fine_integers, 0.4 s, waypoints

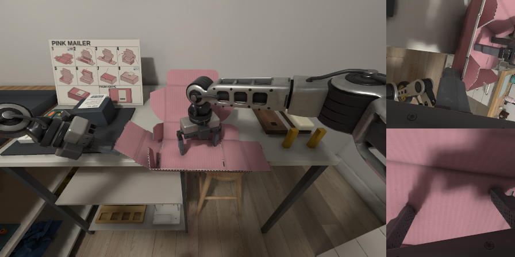R 489 -22 795, 0 0 -100, 33 -94 0, 110. L 417 214 857, 22 -71 -67, 1 -68 73, 0. Base. Head 0 40. Camera 124 -1 1180, 77 -1 -64, -1 -100 0
48910,-2249,79490,-30943,-5320,-58,10982,41744,21372,85717,23138,1191,2580,0,0,0,0,-67,6949

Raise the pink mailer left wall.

48799,-2310,78594,-30916,-5465,24,10996,42485,14859,89709,22622,1121,124,0,-3,3,3,-20,6899
